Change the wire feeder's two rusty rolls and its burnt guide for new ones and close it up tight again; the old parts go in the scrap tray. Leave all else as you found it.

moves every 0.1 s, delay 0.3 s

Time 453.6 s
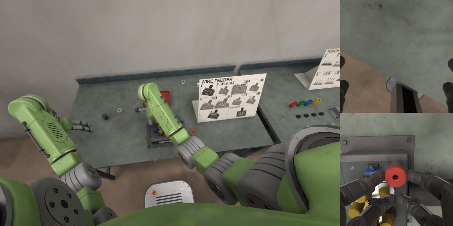C558 R472677346499600499486501599025t518479646i518520646m482506647r482493647e518632286 L377657312500600500579500561126t518574647i518426647m482426647r482574647e428615257 E492558

Ri500454468
Rm500454459
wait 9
R501499500500492500500
R501499502500483500500
R501499503500474500500
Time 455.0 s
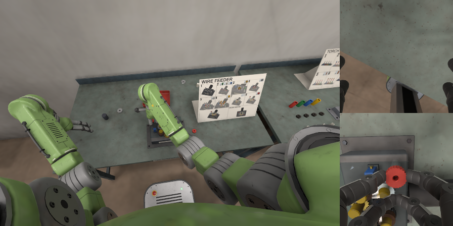C558 R472677346500600499486501599019t519482645i518517645m482504646r482495646e518632286 L377657312500600500579500561126t518574647i518426647m482426647r482574647e428615257 E492558

R500499505500467500500
R499499505500464500500
R499498505500463500500
R498498504500463501500
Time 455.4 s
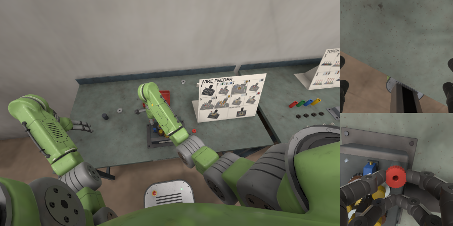C558 R472677347500600499464501593019t519482645i518517645m482504646r482495646e517631287 L377657312500600500579500561126t518574647i518426647m482426647r482574647e428615257 E492558

R498499504500463501500
R497499503500463500500
R496498502501463500500
R495498501501463500500
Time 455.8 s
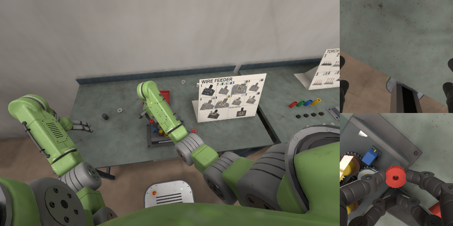C558 R471677349500600499420501560019t519482645i518517645m482504646r482495646e516629289 L377657312500600500579500561126t518574647i518426647m482426647r482574647e428615257 E492558

R495498500500462500500
R495498500500462500500e497491502
R495498500500463500500
R495498498500463500500
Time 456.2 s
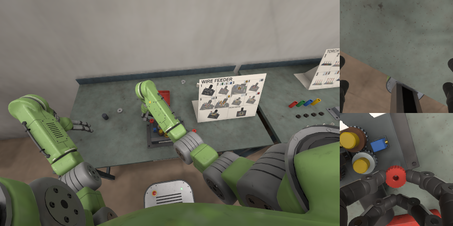C558 R469677350501600499400501509019t519482645i518517645m482504646r482495646e515627290 L377657312500600500579500561126t518574647i518426647m482426647r482574647e428615257 E492558

R495498497500463501500
R496498497500463501500
R496497496500462500500
R496497496501462500500
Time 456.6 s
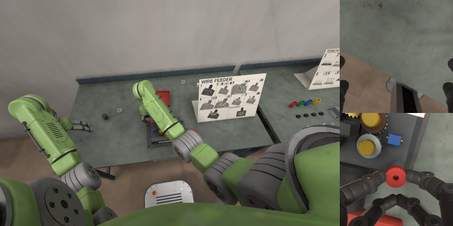C558 R466677350501600499411501455019t519482645i518517645m482504646r482495646e513624290 L377657312500600500579500561126t518574647i518426647m482426647r482574647e428615257 E492558

R497497496501463500500t499532482i501454468
R498497495500463500500i501454468
R498497495500463500500i501454467
R499497494500462501500
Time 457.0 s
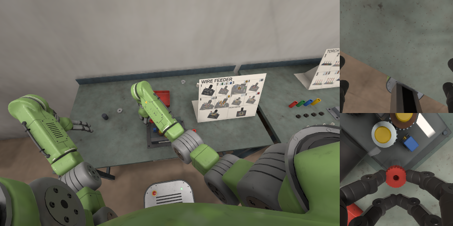C558 R465677348501600500449500414019t519482645i518517645m482504646r482495646e513623289 L377657312500600500579500561126t518574647i518426647m482426647r482574647e428615257 E492558

R499497494500462501500
R500498494500463500500
R501498493500463500500
R502498493500462500500
